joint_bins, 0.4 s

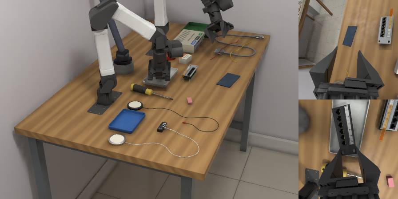R joints 33 -6 131 50 67 105, 215 -72 59, -16 36 -92, 94 33 -3, 43. L joints -5 -4 124 28 49 86, 404 186 150, 46 -62 -64, -82 -2 -57, 60. Camera 860 -1698 929, -34 80 -50, 92 39 -2

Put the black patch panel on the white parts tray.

129 137 141 102 128 130 113 128 128 128 128 128 128 205
